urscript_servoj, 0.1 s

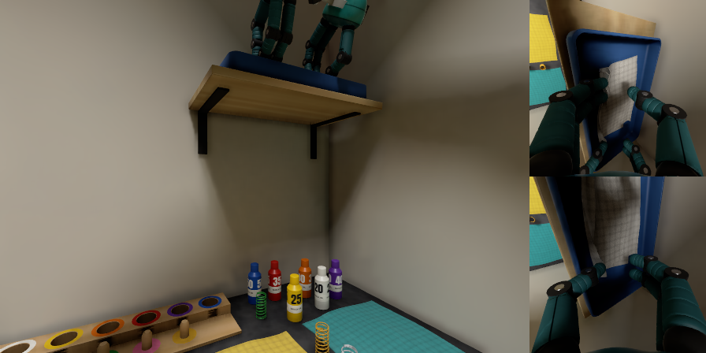R joints 124 48 -53 57 84 -88 11, 680 -116 497, 54 28 -79, 70 37 61, 32, tips 0 -26 145, 12 24 146, -12 24 147. L joints 149 25 -93 48 -87 97 76, 613 6 498, 54 28 -80, 71 36 60, 27, tips 0 22 145, 12 -22 146, -12 -22 146. Torso joints 433. Base. Head 0 0. Camera 193 0 281, 100 0 0, 0 -100 0
servoj([2.1717, 0.8440, -0.9334, 1.0024, 1.4704, -1.5436, 0.1994]) # right
rq_move(189) # right
set_thumb([0.000, -0.026, 0.145]) # right
set_index([0.012, 0.024, 0.146]) # right
set_middle([-0.012, 0.024, 0.147]) # right
servoj([2.6028, 0.4346, -1.6245, 0.8347, -1.5164, 1.7005, 1.3236]) # left
rq_move(200) # left
set_thumb([0.000, 0.022, 0.145]) # left
set_index([0.012, -0.022, 0.146]) # left
set_middle([-0.012, -0.022, 0.146]) # left
set_torso([0.433])
set_base([0.000, 0.000, 0.0000])
set_head([-0.0013, 0.0010])

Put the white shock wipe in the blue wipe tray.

rq_move(190) # right
set_thumb([0.000, -0.025, 0.145]) # right
set_index([0.012, 0.024, 0.147]) # right
servoj([2.6025, 0.4343, -1.6244, 0.8362, -1.5158, 1.7004, 1.3245]) # left
rq_move(189) # left
set_thumb([0.000, 0.025, 0.145]) # left
set_index([0.012, -0.025, 0.146]) # left
set_middle([-0.012, -0.026, 0.147]) # left
set_head([-0.0015, 0.0027])
